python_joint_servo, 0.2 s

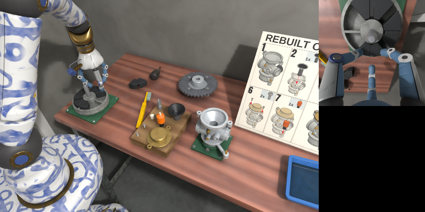R joints 6 24 48 115 -23 52 -23, 383 225 64, -1 -1 -100, 20 98 -1, 48, tips 0 -32 147, 27 16 146, -27 16 147. Torso joints 486. Base. Camera 113 -520 633, 42 58 -69, 74 -66 -10
arm.servo_j([0.098, 0.418, 0.845, 2.011, -0.395, 0.899, -0.408])
arm.gripper.move(0.048)
arm.move_thumb(0.000, -0.032, 0.147)
arm.move_index(0.027, 0.016, 0.146)
arm.move_middle(-0.027, 0.016, 0.147)
torso.move(0.486)
base.move(0.000, 0.000, 0.000)

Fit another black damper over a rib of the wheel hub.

arm.servo_j([0.083, 0.437, 0.827, 2.025, -0.420, 0.868, -0.390])
arm.gripper.move(0.047)
arm.move_index(0.027, 0.016, 0.147)
arm.move_middle(-0.027, 0.016, 0.146)
